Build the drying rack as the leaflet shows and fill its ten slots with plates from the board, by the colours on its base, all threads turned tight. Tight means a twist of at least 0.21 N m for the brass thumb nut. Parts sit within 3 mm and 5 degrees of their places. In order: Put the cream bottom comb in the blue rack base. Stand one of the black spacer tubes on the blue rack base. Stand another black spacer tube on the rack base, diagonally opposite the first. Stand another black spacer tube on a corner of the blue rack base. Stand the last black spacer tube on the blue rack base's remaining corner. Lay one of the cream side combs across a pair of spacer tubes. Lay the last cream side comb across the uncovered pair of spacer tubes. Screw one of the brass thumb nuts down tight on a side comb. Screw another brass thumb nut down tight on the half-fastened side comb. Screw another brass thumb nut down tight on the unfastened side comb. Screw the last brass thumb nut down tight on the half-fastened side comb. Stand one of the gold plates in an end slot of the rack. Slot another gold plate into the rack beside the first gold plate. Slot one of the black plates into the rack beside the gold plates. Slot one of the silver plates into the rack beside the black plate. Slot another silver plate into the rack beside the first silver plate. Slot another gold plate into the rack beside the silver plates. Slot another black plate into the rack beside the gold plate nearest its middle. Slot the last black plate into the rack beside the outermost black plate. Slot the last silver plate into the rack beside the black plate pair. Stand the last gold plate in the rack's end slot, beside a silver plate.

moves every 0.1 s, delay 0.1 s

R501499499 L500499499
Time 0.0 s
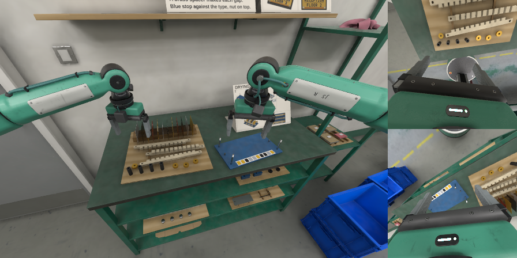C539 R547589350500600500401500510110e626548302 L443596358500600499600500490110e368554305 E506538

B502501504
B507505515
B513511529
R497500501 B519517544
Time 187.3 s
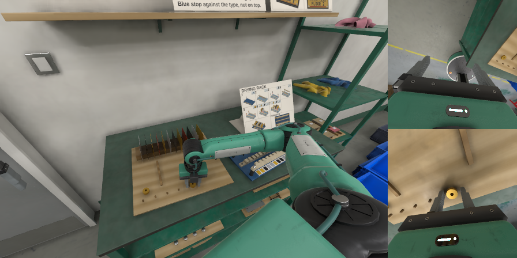C539 R501656340500600500599500512027e593593350 L375596293500600499584500554110e348554205 E468538

hold
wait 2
R505488500500498500500
R510477501500495500500
R521473503500489501500
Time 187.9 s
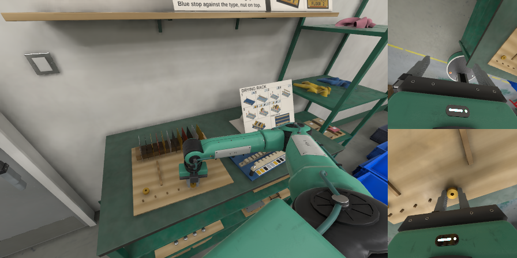C539 R502653341500600500599500514027e595591350 L375596293500600499584500554110e348554205 E468538

R530477505500483500500
R536480506500481500500
R536483506500480500500
R536486506500480500500
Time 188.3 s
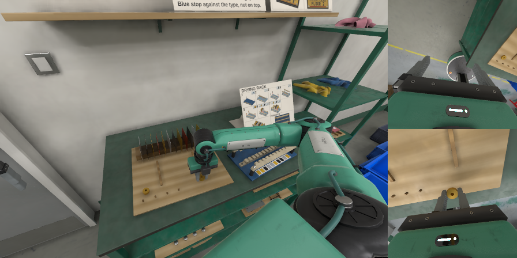C539 R514644343499600500593501537027e609582344 L374596293500600499584500554110e348554205 E468538

R535487505500480500500
R535488506501481499500
R535488506501480499500
R535488506500480500500
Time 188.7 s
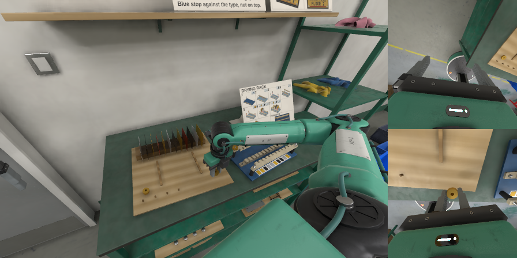C539 R527640346500600500581500559027e619576337 L374596293500600499584500554110e348554205 E468538

R535488506499481500500
R535489506500481500500
R535490506500480500500
R535490505500480500500
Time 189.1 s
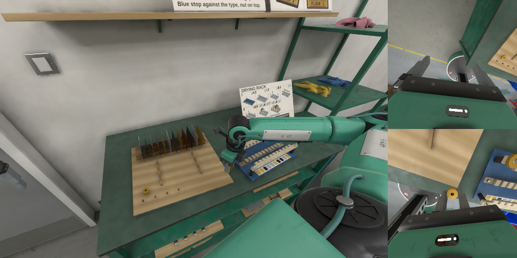C539 R543635349500600500558500581027e633565323 L374596293500600499584500554110e348554206 E468538

R535490506500480499500
R535491506500481499500
R535492506500480500500e516487472
R535494505500480500500
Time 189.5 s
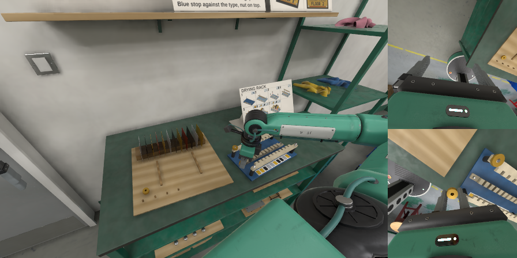C539 R556631352500600500536500593027e639559314 L374596293500600499584500554110e348554206 E468538

R533498505501481500500
R525505503500486500500
R516511502500491500500
R507510501
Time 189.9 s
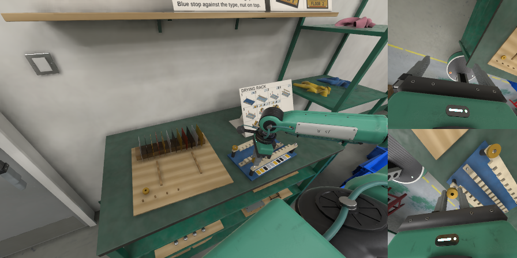C539 R569632354500600499510501599027e644554303 L374596293500600499584500554110e348554206 E468538

R502507500
R500503499
hold
hold
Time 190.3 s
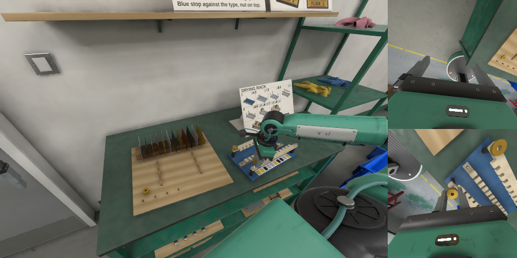C539 R571635355500600500508500600027e644554303 L374596293500600499584500554110e348554206 E468538

R500498499500499500500
hold
R500499499
hold
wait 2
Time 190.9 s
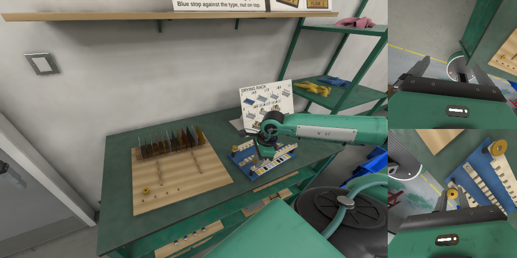C539 R571635355500600500507500600027e644554303 L374596293500600499584500554110e348554206 E468538

hold
R499501499
R498503500
R498503500
R499502500
R500503499
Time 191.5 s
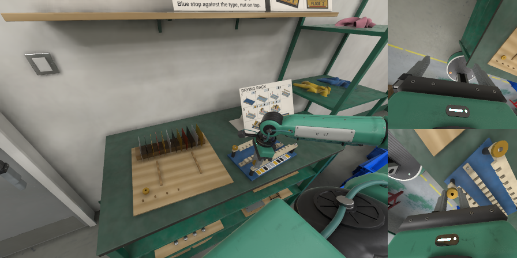C539 R570636355500600499507501600027e644554304 L374596293500600499584500554110e348554206 E468538

R500504499
R500505499
R500506499
R500506499
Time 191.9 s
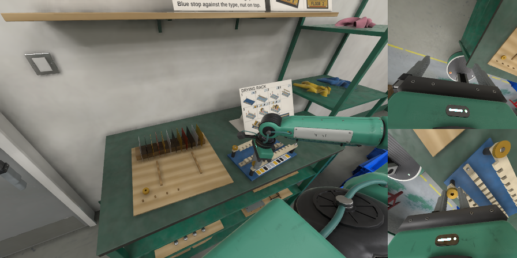C539 R570638355500600500507500600027e643555305 L374596293500600499584500554110e348554206 E468538

R500504499
hold
hold
hold
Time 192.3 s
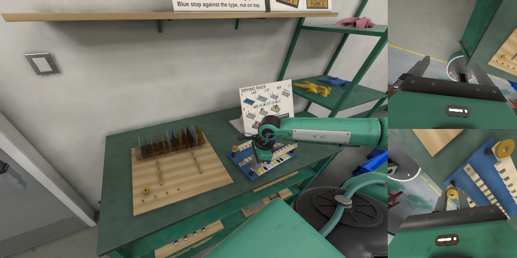C539 R570640355500600499507501600027e643555306 L374596293500600499584500554110e348554206 E468538

R500500499500522500500
R500500499500544500500
R500500499500555500500
R500500499500556500500
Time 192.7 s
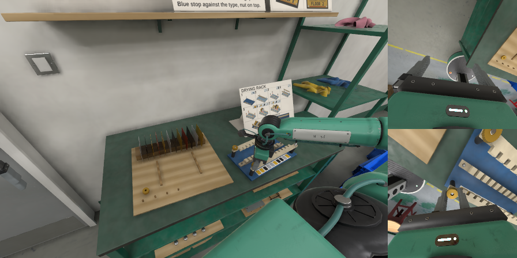C539 R570640355500600499554500584027e643555306 L374596293500600499584500554110e348554206 E468538

R500500499500556500500e501503500
R500500499500555500500
R500500499500555500500
R501500499500555500500
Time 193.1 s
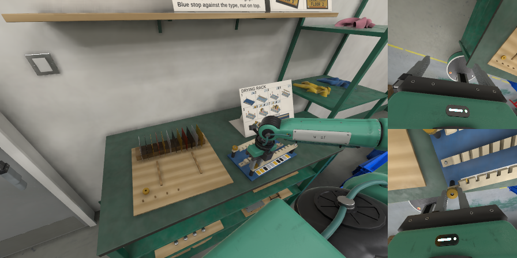C539 R570640355500600500598500521027e643555305 L374596293500600499584500554110e348554206 E468538

R501500499500556500500
R501500499500556500500e499505501
R501500499500556500500
R501500499499555500500
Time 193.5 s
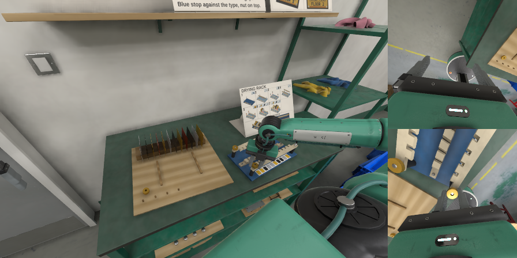C539 R570640355500600500583500445027e644556305 L374596293500600499584500554110e348554206 E468538

R501500499499555500500
R501500499500555500500
R501500499500555499500
R501500499499552500510
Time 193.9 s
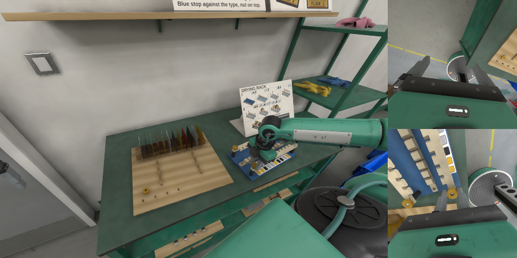C539 R570640355500600500520500402027e644555305 L374596293500600499584500554110e348554206 E468538

R501500498500533500507
R500500499500513500500
R500499499
R500499499500496500500
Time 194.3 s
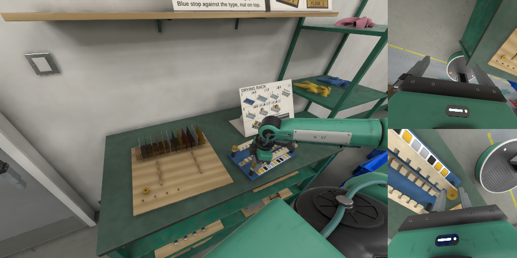C539 R570640355500600500490500401034e643555305 L374596293500600499584500554110e348554206 E468538

R500499499500476500500
R500499499500455500500e499504502
R500499499500445500500
R500499499501442500500
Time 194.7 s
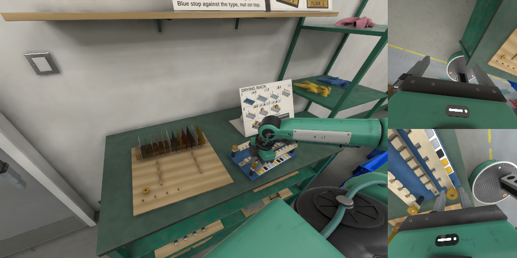C539 R570640355500600499541500409034e644555305 L374595293500600499584500554110e348554206 E468538

R500499499501442500500
R500499499501442500500
R500499499500442500500
R500499499500442500500e501502501
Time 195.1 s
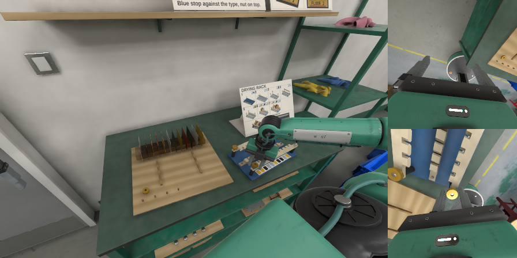C539 R570640355500600500591500459034e643555305 L374595293500600499584500554110e348554206 E468538

R500499499500442500500
R500498499501442500500
R500500498500442500500
R500499499500442500500
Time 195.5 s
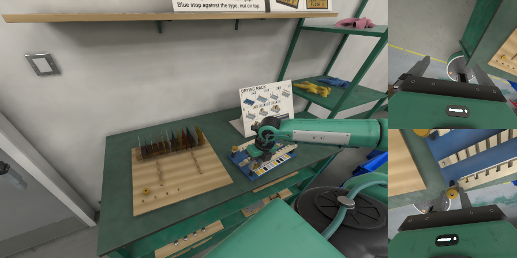C539 R570641355500600500591500540034e643556305 L374596293500600499584500554110e348554206 E468538

R500499499500443500500e501503500
R500499499500443500500
R500498499500442501500
R500499499500442501500
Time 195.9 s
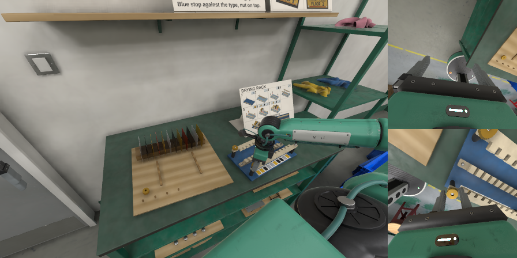C539 R570640355500600500522500598034e643555305 L374596293500600499584500554110e348554206 E468538

R500499499501442500500
R500499499501442500500
R500499499500442500500
R500499499500442500500e500503501
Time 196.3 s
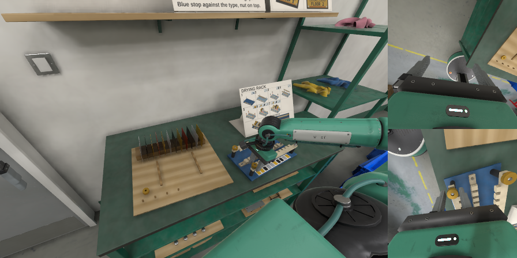C539 R570640355500600500443500582034e643554305 L374596293500600499584500554110e348554206 E468538

R500499499500442500500
R500498499500443500500
R500499499500443500500
R500499499500442500500
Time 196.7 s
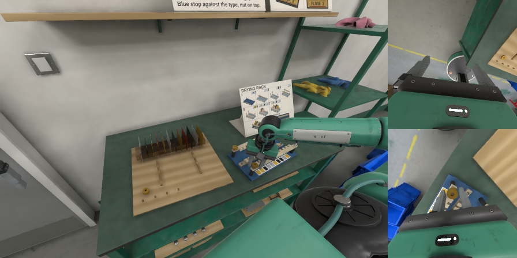C539 R570640355500600500401500513034e643554306 L374596293500600499584500554110e348554206 E468538

R500499499501441500500
R500499499501446500500e500502501
R500499499500465500500
hold
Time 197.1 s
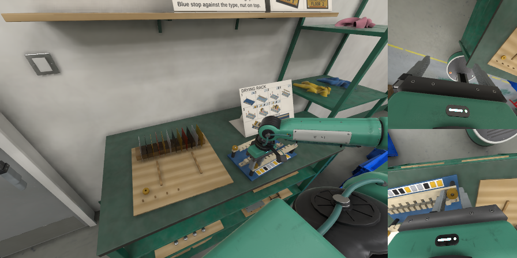C539 R570640355500600500416500445034e643555306 L374596293500600499584500554110e348554206 E468538

hold
R500499499500500500481
hold
hold
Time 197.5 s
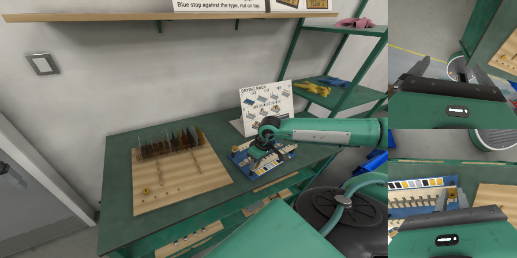C539 R570640355500600499418500443026e643555306 L374596293500600499584500554110e348554206 E468538

hold
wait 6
R500499498500523500500
R500499498500547500500
R500499498500558500500
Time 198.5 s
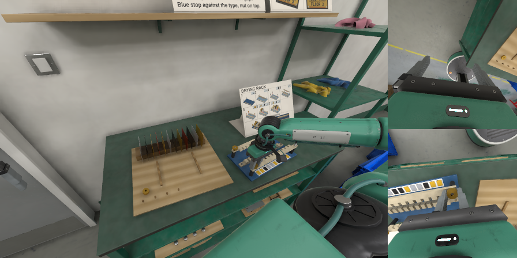C539 R570640355500600500404500472025e643555305 L374596293500600499584500554110e348554206 E468538

R500499498500558500500
R500499498500557500500e499505501
R500499498500557500500
R500499498500558500500
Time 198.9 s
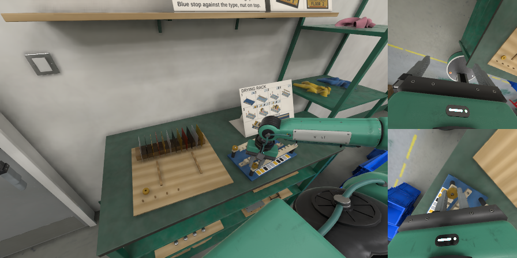C539 R570639355500600500414500551025e643555305 L374596293500600499584500554110e348554206 E468538

R500499498500559500500
R500499498499559500500
R500499498499558500500
R500499498500558500500
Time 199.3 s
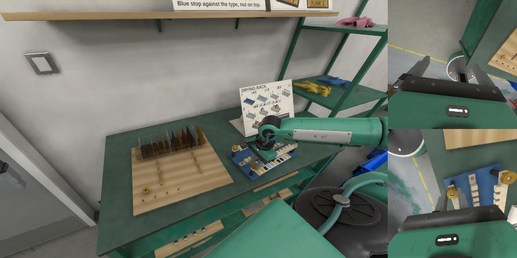C539 R570640355500600500481500598025e643554305 L374595293500600499584500554110e348554206 E468538

R500499498500558500500e500504501
R500499498499558500500
R500499498499558500500
R500499498499558500500
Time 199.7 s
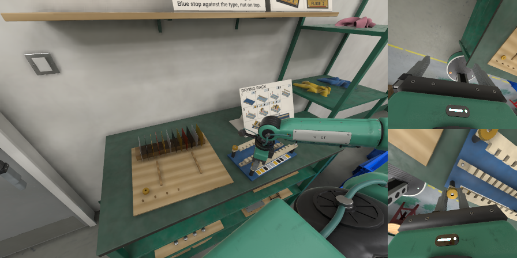C539 R570640355500600500560500580025e643555305 L374596293500600499584500554110e348554206 E468538

R500499498499558500500
R500499498500559500500
R500499498500559500500e500504501
R500499498499558501500
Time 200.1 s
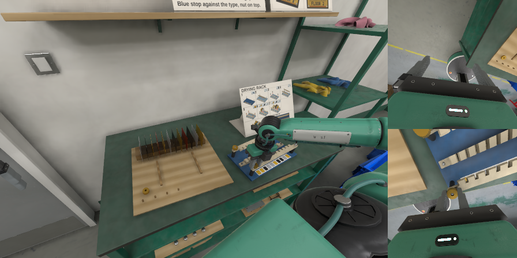C539 R570640355500600500598500520025e643555305 L374596293500600499584500554110e348554206 E468538

R500499498500557501500
R500499498500558500500
R500499498500558500500
R500499498500558500500
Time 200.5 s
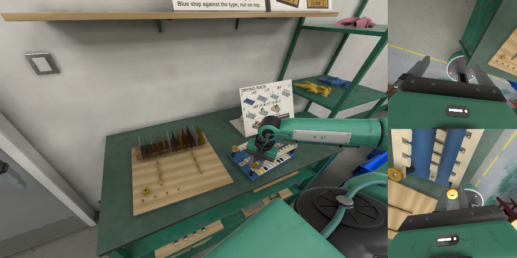C539 R570640355500600500574500433025e643555305 L374596293500600499584500554110e348554206 E468538

R500499498499558500500e499504502
R500499498500558500500
R500499498500554500510
R500499498500536500509
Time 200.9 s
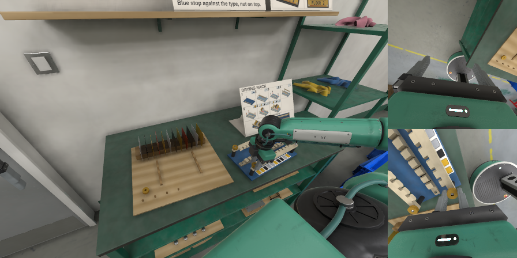C539 R570640355500600500503500400036e644555305 L374595293500600499584500554110e348554206 E468538

R500498499500511500500
R499499500500479500500
R499499500500455500500
R500499499500444500500
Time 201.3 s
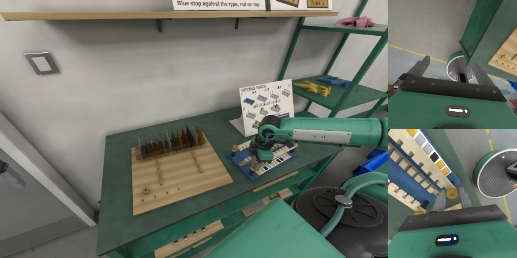C539 R570639355500600500511500401034e643555305 L374595293500600499584500554110e348554206 E468538

R501499498500442500500e501502500
R500499499500442500500
R500499500500442501500
R500500499500442500500
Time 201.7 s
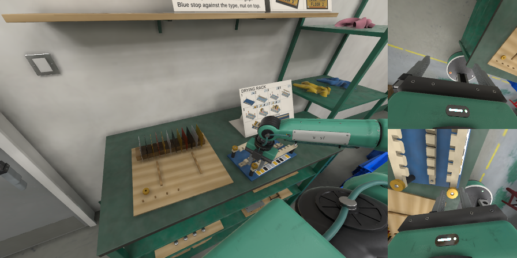C539 R570641355500600499587500450034e643556306 L374596293500600499584500554110e348554206 E468538

R500499499501442500500
R500499498501442500500e500502500
R500499499500442500500
R500499499500442500500
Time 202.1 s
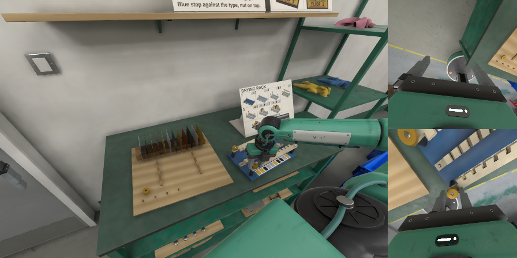C539 R570640355500600500595500530034e643556305 L374596293500600499584500554110e348554206 E468538

R500499499500442500500
R500499499500442500500
R500499499500442500500
R500499499500442501500e499502501
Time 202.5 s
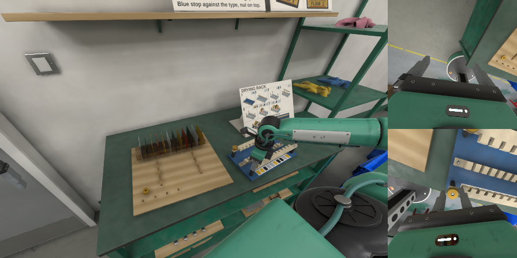C539 R570640355501600500551500586034e643555306 L374596293500600499584500554110e348554206 E468538

R500499499500442501500
R500499499500443500500
R500499499501442500500
R500499499501441500500
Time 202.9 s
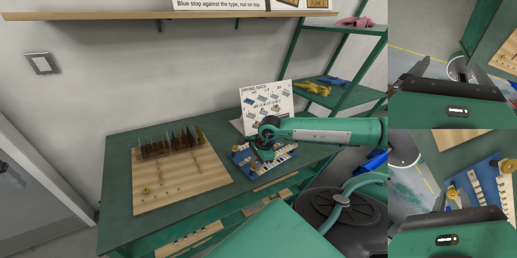C539 R570640355500600500461500592034e643554306 L374595293500600499584500554110e348554206 E468538

R501499499500442500500e500502501
R500499499500442500500
R500499499500442500500
R500499498500442500500
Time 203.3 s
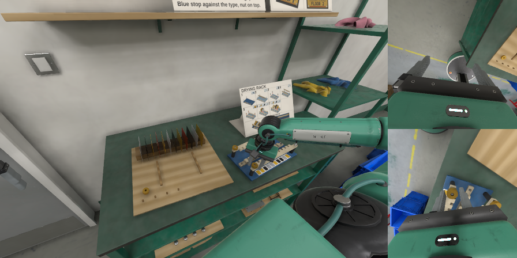C539 R570640355500600500406500533034e643554306 L374596293500600499584500554110e348554206 E468538

R500499499500442500500
R500499499500442500500e499503502
R500499499501445500500
R500499499501465500500
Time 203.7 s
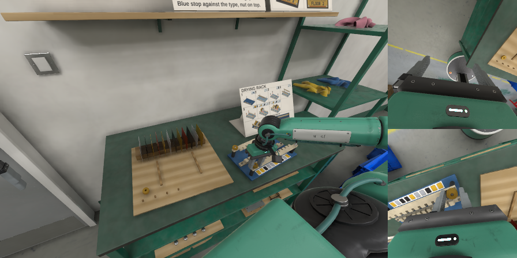C539 R570640355500600500411500454034e643554306 L374595293500600499584500554110e348554206 E468538

hold
R500499499500498500500
R500499499500500500481
hold
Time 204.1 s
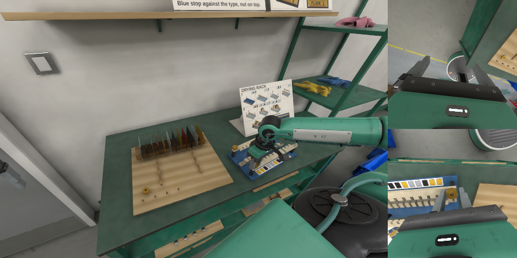C539 R570640355500600500418500443031e643554306 L374595293500600499584500554110e348554206 E468538

hold
hold
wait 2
R500499498500523500500
R500499498500546500500
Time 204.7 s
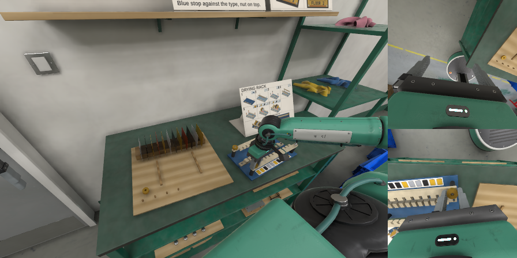C539 R570640355500600500416500445027e643554305 L374595293500600499584500554110e348554206 E468538

R500499498499558500500
R500499498499559500500
R500499499500558500500e499505502
R500499499500558500500
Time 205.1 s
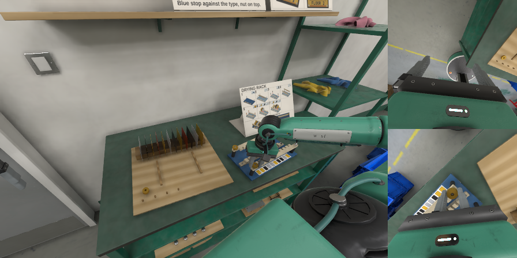C539 R570640355500600500406500533027e643554305 L374595293500600499584500554110e348554206 E468538

R500499499500558500500
R500499498500558500500
R500499498500558500500
R500499498500558500500
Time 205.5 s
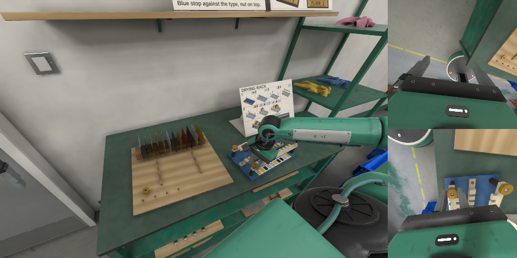C539 R570640355500600500461500592027e643554305 L374595293500600499584500554110e348554206 E468538

R500499498500558500500e500504501
R500499498500558500500
R500499498500558500500
R500499498499559500500
